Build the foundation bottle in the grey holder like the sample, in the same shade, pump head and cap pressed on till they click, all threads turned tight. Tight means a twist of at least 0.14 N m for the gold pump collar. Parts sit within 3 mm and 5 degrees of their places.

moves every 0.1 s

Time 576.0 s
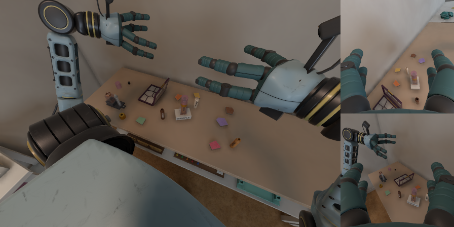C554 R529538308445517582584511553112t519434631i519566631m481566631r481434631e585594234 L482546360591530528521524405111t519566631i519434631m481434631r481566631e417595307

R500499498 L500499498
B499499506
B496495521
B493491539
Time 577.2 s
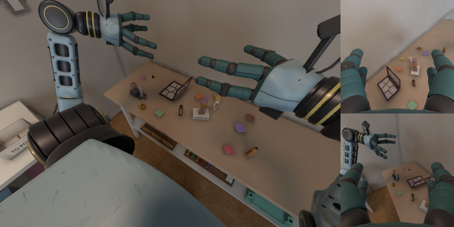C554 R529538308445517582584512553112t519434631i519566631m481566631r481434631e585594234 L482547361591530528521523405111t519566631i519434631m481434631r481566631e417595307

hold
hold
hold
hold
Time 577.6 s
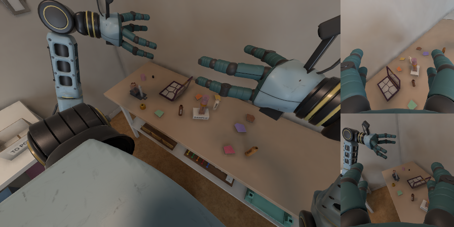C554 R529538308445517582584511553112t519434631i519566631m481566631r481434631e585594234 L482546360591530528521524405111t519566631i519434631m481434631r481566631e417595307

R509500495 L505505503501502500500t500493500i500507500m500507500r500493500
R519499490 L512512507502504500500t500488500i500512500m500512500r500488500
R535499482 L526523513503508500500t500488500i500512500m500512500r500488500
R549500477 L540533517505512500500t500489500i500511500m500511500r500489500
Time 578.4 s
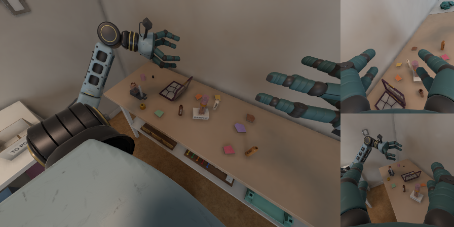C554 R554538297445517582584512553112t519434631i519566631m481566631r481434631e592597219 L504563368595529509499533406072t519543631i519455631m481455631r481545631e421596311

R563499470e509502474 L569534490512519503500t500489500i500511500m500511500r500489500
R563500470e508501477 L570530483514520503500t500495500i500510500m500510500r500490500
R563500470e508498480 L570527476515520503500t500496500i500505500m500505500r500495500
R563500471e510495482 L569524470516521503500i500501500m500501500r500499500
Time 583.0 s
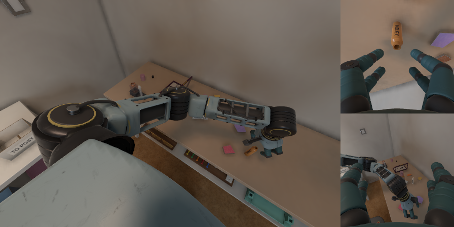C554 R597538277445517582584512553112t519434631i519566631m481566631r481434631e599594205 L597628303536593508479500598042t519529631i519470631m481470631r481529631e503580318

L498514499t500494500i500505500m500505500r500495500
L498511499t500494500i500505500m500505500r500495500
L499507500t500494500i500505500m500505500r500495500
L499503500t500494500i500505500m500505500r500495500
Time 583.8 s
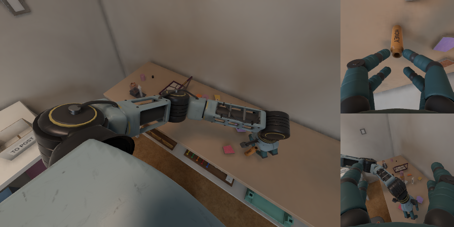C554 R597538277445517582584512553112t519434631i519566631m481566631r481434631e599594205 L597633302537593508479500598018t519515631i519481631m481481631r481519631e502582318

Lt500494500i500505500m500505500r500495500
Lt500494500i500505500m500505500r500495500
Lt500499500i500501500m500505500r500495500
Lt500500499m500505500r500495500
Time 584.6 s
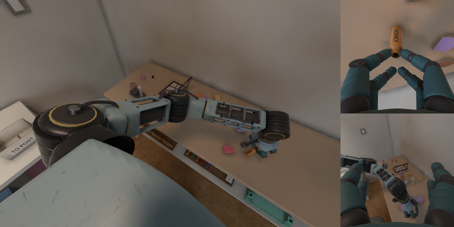C554 R597538277445517582584512553112t519434631i519566631m481566631r481434631e599594205 L597633302537593508479500598014t519513631i519482632m481492631r481508631e502582318

Lt500494498i500509497m500506497r500494497
Lt500490496i500516494m500512493r500488493
Lt500486494i500521491m500517489r500483489
hold
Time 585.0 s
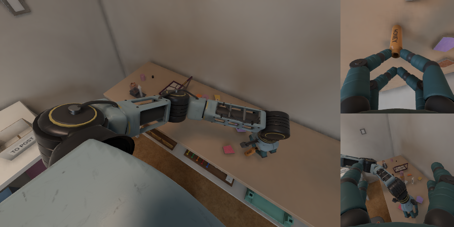C554 R597538277445517582584512553112t519434631i519566631m481566631r481434631e599594205 L597633302537593508479500598010t519511631i519484631m481494630r481505630e502582318

Li500520491m500516491r500484491
L497495501500499500500
L494488503500498500500
L484481510499495501500
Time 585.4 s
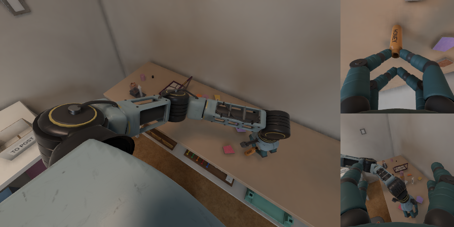C554 R597538277445517582584512553112t519434631i519566631m481566631r481434631e599594205 L596632303536593508479500598009t519510630i519484631m481495630r481505630e502582318

L470476521499491502500
L458475530498488503500
L450476535498486503500
L447479537498486503500
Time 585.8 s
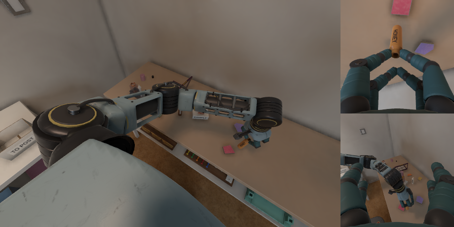C554 R597538277445517582584512553112t519434631i519566631m481566631r481434631e599594205 L585624311533594510467501594009t519510630i519484631m481495630r481505630e493581326

L446481538498485503500
L446483538498485503500
L445484538498485503500
L444485538499485503500
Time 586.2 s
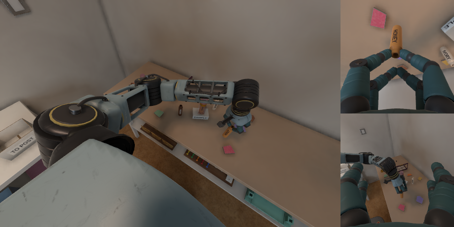C554 R598538277445517582584512553112t519434631i519566631m481566631r481434631e599594205 L568618324529595513452502588009t519510630i519484631m481495630r481505630e478580334

L444486538499485503500
L444486538499485502500e452488513
L444487538499485502500
L444487538499485502500
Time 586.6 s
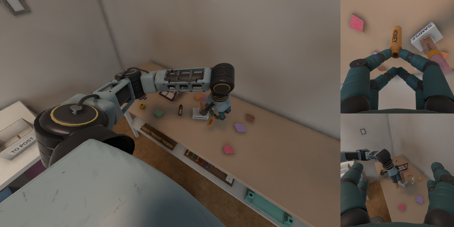C554 R598538277445517582584512553112t519434631i519566631m481566631r481434631e599594205 L550613336525595517438502578009t519510630i519484631m481495630r481505630e462577339

L444488538500485502500
L444488537500485502500
L444488537500485502500
L444489537500484502500
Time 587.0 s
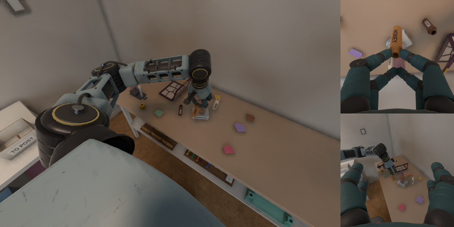C554 R598538277445517582584512553112t519434631i519566631m481566631r481434631e599594205 L531609349520596521425502567009t519510630i519484631m481495630r481505630e445572339

L444489537500484502500
L444490537500485502500
L444490537501485501500
L444490537501485501500
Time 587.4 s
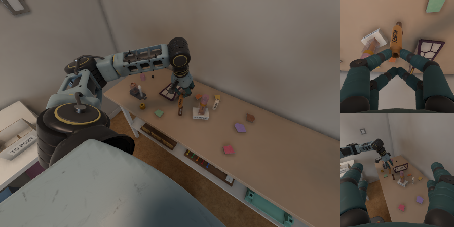C554 R598538277445517582584512553112t519434631i519566631m481566631r481434631e600594205 L513606362515596524415500552009t519510630i519485631m481495630r481505630e430565336

L444490536501485501500
L444491536502485501500
L444492536502485501500
L444492536502485501500
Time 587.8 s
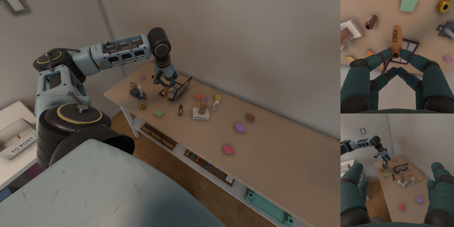C554 R598538277445517582584512553112t519434631i519566631m481566631r481434631e600594205 L494603374510596527407499537009t519510630i519485631m481495630r481505630e418557330

L444492536502485500500
L444493536502485500500
L444494536502485500500
L443496536503485500500
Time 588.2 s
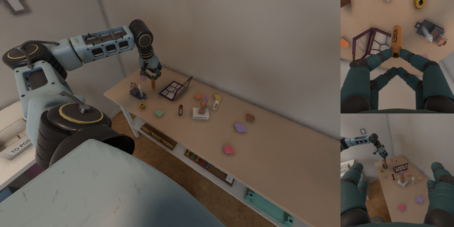C554 R598538277445517582584512553112t519434631i519566631m481566631r481434631e600594205 L476601387506595530402499521009t519510630i519485631m481495630r481505630e411550325

L443497536503485500500
L443498535504485500500
L444500535503485500500
L446505534504486500500
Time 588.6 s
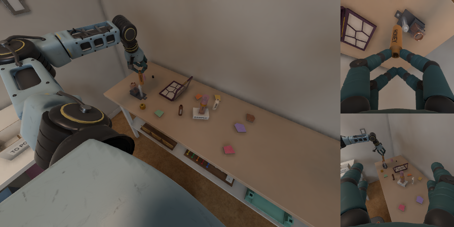C554 R598538277445517582584512553112t519434631i519566631m481566631r481434631e600594205 L457601400501594533400500503009t519510630i519485631m481495630r481505630e409546321

L448510532504486500500
L457514526504488500500
L471516517503491500500
L484514508502494500500
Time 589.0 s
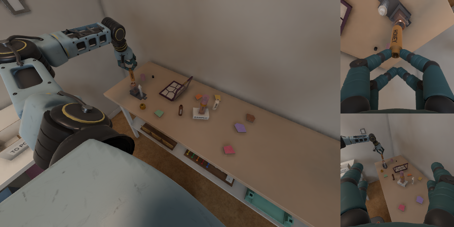C554 R598538277445517582584512553112t519434631i519566631m481566631r481434631e600594205 L443604409497593536400500490009t519510630i519485631m481495630r481505630e409547321

hold
hold
L500500499
hold
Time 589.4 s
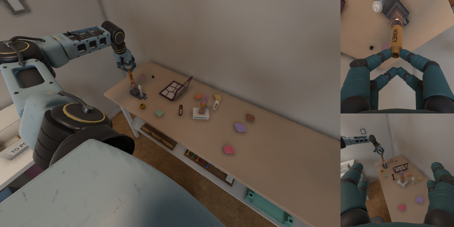C554 R598538277445517582584512553112t519434631i519566631m481566631r481434631e600594205 L440608410495593537401500487009t519510630i519485631m481495630r481505630e409547322

hold
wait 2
L501498497
L502498497
hold
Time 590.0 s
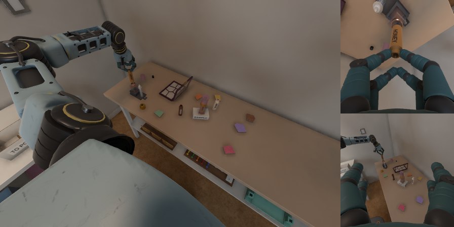C554 R598538277445517582584512553112t519434631i519566631m481566631r481434631e600594205 L441607410495593537401500487009t519510630i519485631m481495630r481505630e409547322

hold
hold
L499502498501500499500
L498506497501500498500
L498509497
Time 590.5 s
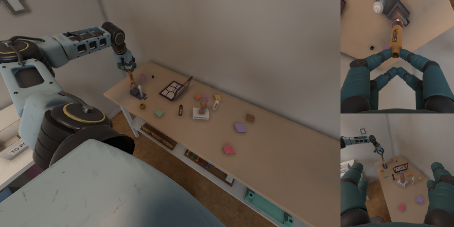C554 R598538277445517582584512553112t519434631i519566631m481566631r481434631e600594205 L441608410496593537401501487009t519510630i519485631m481495630r481505630e408546321

L499511497
L500511498
L501509499
L500506499
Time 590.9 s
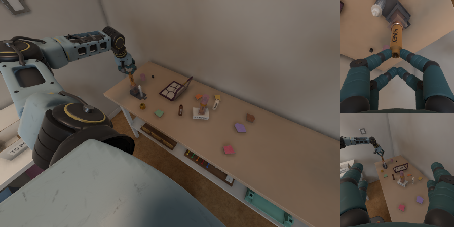C554 R598538277445517582584512553112t519434631i519566631m481566631r481434631e600594205 L440612410497593538401502487009t519510630i519485631m481495630r481505630e409547321

hold
hold
L500499498
hold
hold
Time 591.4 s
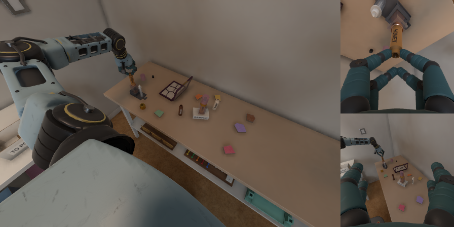C554 R598538277445517582584512553112t519434631i519566631m481566631r481434631e600594205 L440613410497593538401502487009t519510630i519485631m481495630r481505630e409547321

L500506498
L500513498
L500524498
L500530499
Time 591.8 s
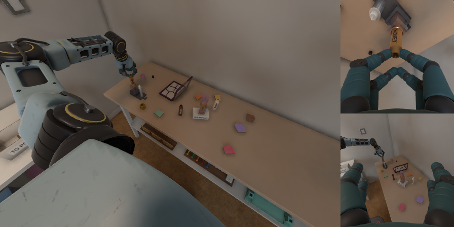C554 R598538277445517582584512553112t519434631i519566631m481566631r481434631e600594205 L440617410497593538401502487009t519510630i519485631m481495630r481505630e409548322

L500532499
L500529498
L500521498
L500514498
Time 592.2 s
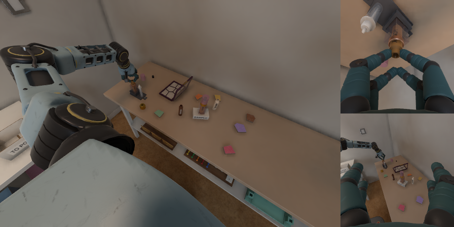C554 R598538277445517582584512553112t519434631i519566631m481566631r481434631e600594205 L440627410497593538401502487009t519510630i519485631m481495630r481505630e410551323

L500507498
hold
hold
hold
L501493499t500492497i500516494m500512494r500488494
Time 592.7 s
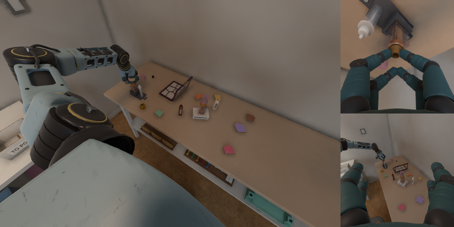C554 R598538277445517582584511553112t519434631i519566631m481566631r481434631e600594205 L440629410497593538401502487009t519510630i519484631m481495630r481505630e411552324

L502484498500502500500t500497499i500506498m500504498r500496498
L510474494499508500500t500501500i500499500m500499500r500501500
L519468487498514501500t500503500i500497500m500497500r500503500
L529471480497518501500t500505500i500495500m500495500r500505500
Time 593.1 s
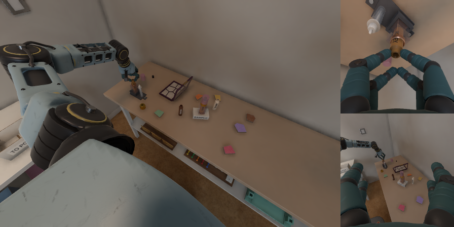C554 R598538277445517582584512553112t519434631i519566631m481566631r481434631e600594205 L443623408499593537400502494013t519512631i519483631m481493630r481507630e410549322

L532478478498518501500t500517500i500483500m500481501r500519501
L527491481498515501500t500518500i500485500m500479501r500521501
L519500487499511501500t500514500i500491500m500482501r500518501
L510503493499506500500m500489500r500511500
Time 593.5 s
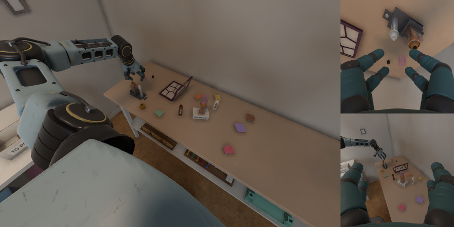C554 R598538277445517582584512553112t519434631i519566631m481566631r481434631e600594205 L452618402504594535401500512044t519529631i519469631m481475631r481525631e408547321

Lt500501500
hold
hold
L500507499t500495500i500505500m500505500r500495500
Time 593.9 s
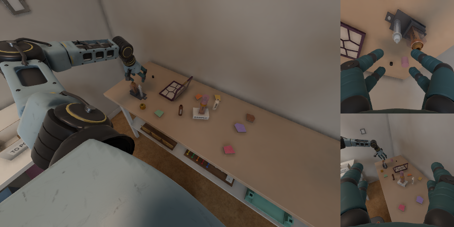C554 R598538277445517582584512553112t519434631i519566631m481566631r481434631e600594205 L453619402505594534401500514045t519530631i519469631m481470631r481530631e409547321

L501516499500501501500
L501524499t500495500i500506500
L500526499t500495500i500506500m500505500r500495500
L500522499500500500500t500495500i500506500m500505500r500495500
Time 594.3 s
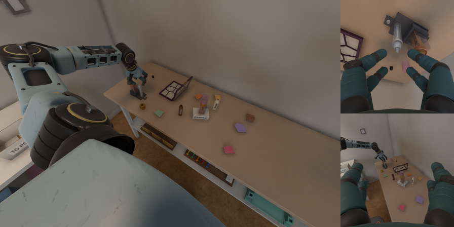C554 R598538277445517582584512553112t519434631i519566631m481566631r481434631e600594205 L454627402505594534401500515032t519524631i519476631m481475631r481525631e410549323

L499515499t500495500i500506500m500505500r500495500
L500507499t500495500i500506500m500505500r500495500
Lt500495500i500506500m500505500r500495500
Lt500495500i500506500m500505500r500495500
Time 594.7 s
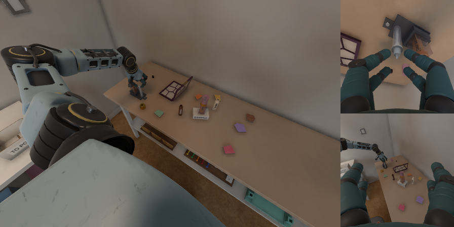C554 R598538277445517582584512553112t519434631i519566631m481566631r481434631e600594205 L453629402505594534401500515019t519518631i519482631m481481631r481519631e410551324

Lt500495500i500506500m500505500r500495500
Lt500495500i500506500m500505500r500495500
Lt500495500i500506500m500505500r500495500
Lt500495500i500506500m500505500r500495500
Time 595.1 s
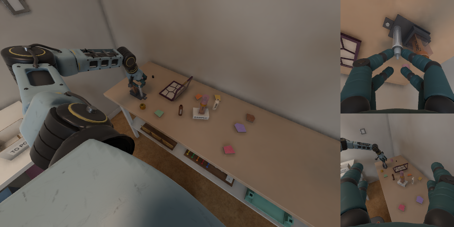C554 R598538277445517582584512553112t519434631i519566631m481566631r481434631e600594205 L453629402505594534401500515009t519513631i519487632m481486631r481514631e410551324

Lt500500499i500501499m500505500r500495500
Lt500501500m500505500r500495500
Lm500505500r500495500
Lm500505500r500495500
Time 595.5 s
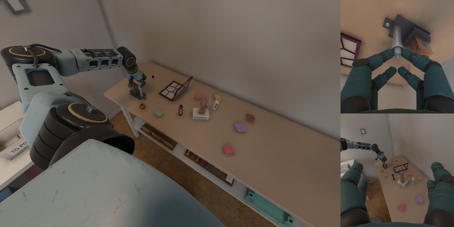C554 R598538277445517582584512553112t519434631i519566631m481566631r481434631e600594205 L453629402505594534401500515011t519514631i519487631m481491631r481509631e410551324

Lt500499500m500503500r500497500
Lt500494498i500508497m500506497r500494497
Lt500489496i500515494m500513493r500487493
Lt500486494i500520491m500518490r500482490
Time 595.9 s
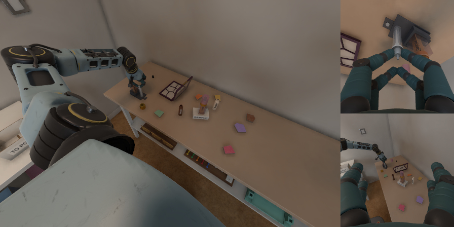C554 R598538277445517582584512553112t519434631i519566631m481566631r481434631e600594205 L453629402505594534401500515007t519512631i519489631m481494630r481506630e410551324

hold
L500494499i500520491
L500486499
L500472499
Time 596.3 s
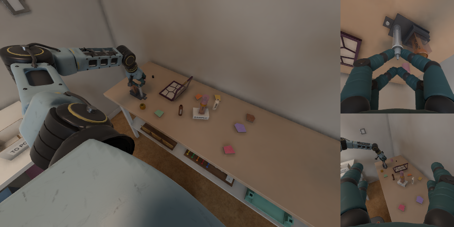C554 R598538277445517582584512553112t519434631i519566631m481566631r481434631e600594205 L453627402505594534401500515006t519512631i519489631m481495630r481505630e410550323

L500456499
L500443498
L500437498e494492494
L495442502500496500500
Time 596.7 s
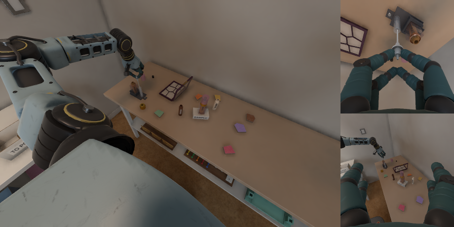C554 R598538277445517582584512553112t519434631i519566631m481566631r481434631e600594205 L453612402505594534401500515006t519512631i519489631m481495630r481505630e408546321

L485455509500490500500
L475475515499484500500
L469494519499481500500
L472507517500482500500
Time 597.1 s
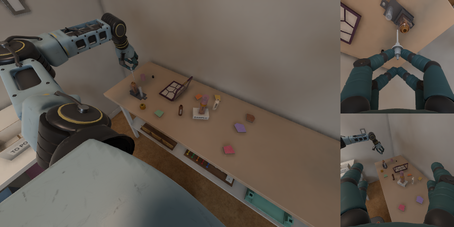C554 R598538277445517582584512553112t519434631i519566631m481566631r481434631e600594205 L446602407499594533400500497006t519512631i519489631m481495630r481505630e408547321

L479512512501486501500
L488511506501491501500
hold
hold
